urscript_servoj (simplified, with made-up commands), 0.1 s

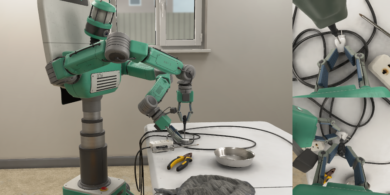R joints 110 10 55 75 -60 -68 -61, 586 -96 855, 0 0 -100, 92 40 0, 16. L joints 85 -12 69 76 47 82 -68, 559 -97 758, 68 14 -72, 20 -98 0, 17. Torso joints 224. Base. Camera 1001 -1444 1168, -41 90 -15, 91 41 -1
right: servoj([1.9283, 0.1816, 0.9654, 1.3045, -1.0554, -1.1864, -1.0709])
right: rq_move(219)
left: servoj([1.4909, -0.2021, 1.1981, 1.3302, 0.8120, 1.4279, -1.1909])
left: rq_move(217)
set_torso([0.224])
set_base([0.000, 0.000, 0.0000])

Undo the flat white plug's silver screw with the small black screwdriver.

right: servoj([1.8836, 0.2030, 1.0367, 1.2979, -1.1269, -1.2294, -1.5448])
right: rq_move(238)
left: servoj([1.4911, -0.2029, 1.1980, 1.3281, 0.8129, 1.4273, -1.1936])
left: rq_move(233)
set_base([0.000, 0.000, 0.0001])
